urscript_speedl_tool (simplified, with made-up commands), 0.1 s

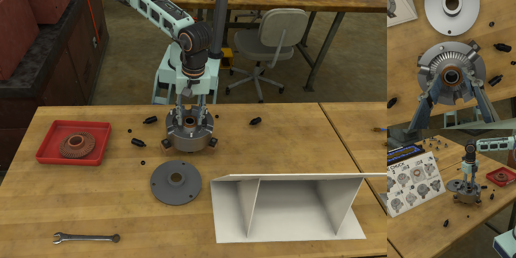R 22 599 613, 0 100 0, -100 0 -7, 50. Base. Camera 1583, 4 73 69, 100 -6 0

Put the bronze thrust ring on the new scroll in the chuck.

speedl(in_tool([0.000, 0.000, -0.004, -0.02, 0.01, -0.02]), a=5)
rq_move(137)
set_base([0.000, 0.000, 0.00])
